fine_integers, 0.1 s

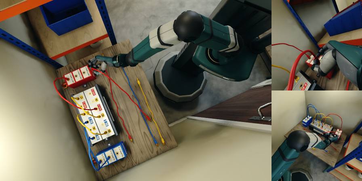R 435 -585 167, 89 -36 -27, -38 -92 -3, 2, tips 17 34 106, 18 58 108, 6 45 63. Base. Camera 522 -269 1032, -11 -6 -99, -42 91 -1
43478,-58467,16665,22927,-4798,17518,226,1711,3399,10644,1845,5759,10821,637,4490,6252,0,0,0

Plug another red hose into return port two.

46434,-63071,16155,22899,-4881,17671,0,2011,4899,9744,2145,4359,9921,638,4475,6272,0,0,0
